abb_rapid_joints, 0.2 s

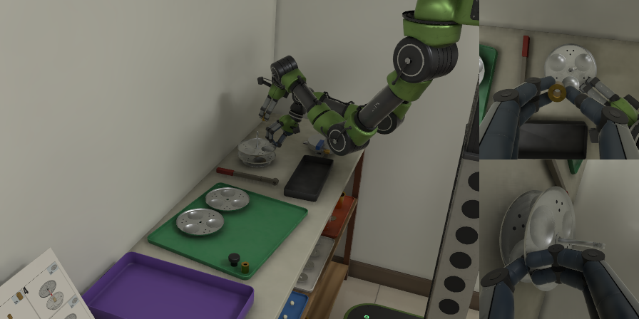R joints 12 13 85 19 -87 -60, 648 -195 80, 59 66 -47, 31 36 88, 0, tips 0 -28 147, 12 -23 114, -12 -22 114. L joints -32 30 89 24 -81 118, 627 -133 219, 37 0 -93, 0 -100 0, 11, tips 0 15 145, 12 -13 147, -12 -14 146. Torso joints 706. Base. Camera 6 1626 964, 34 -83 -45, -92 -39 2
T_ROB_R: MoveAbsJ [11.8,13.0,84.8,18.7,-86.5,-59.5], vmax, fine, tool0;
T_ROB_R: g_MoveTo 0.0;
T_ROB_R: Set_thumb [0.0,-27.7,147.0];
T_ROB_R: Set_index [11.5,-22.8,113.7];
T_ROB_R: Set_middle [-11.5,-22.2,114.5];
T_ROB_L: MoveAbsJ [-31.5,30.3,89.1,23.7,-80.7,118.0], vmax, fine, tool0;
T_ROB_L: g_MoveTo 11.3;
T_ROB_L: Set_thumb [0.0,14.6,145.0];
T_ROB_L: Set_index [11.5,-13.5,147.0];
T_ROB_L: Set_middle [-11.5,-14.1,146.1];
Set_torso [705.8];
Set_base [0.0,0.0,0.0];

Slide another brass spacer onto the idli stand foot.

T_ROB_R: MoveAbsJ [11.8,13.0,84.2,18.5,-85.8,-59.6], vmax, fine, tool0;
T_ROB_R: Set_thumb [0.0,-20.6,145.3];
T_ROB_R: Set_index [11.5,-25.5,111.4];
T_ROB_R: Set_middle [-11.5,-25.3,111.6];
T_ROB_L: g_MoveTo 0.0;
T_ROB_L: Set_thumb [0.0,6.1,141.9];
T_ROB_L: Set_index [11.5,-3.7,143.6];
T_ROB_L: Set_middle [-11.5,-6.6,143.3];
Set_base [0.0,-0.1,0.0];
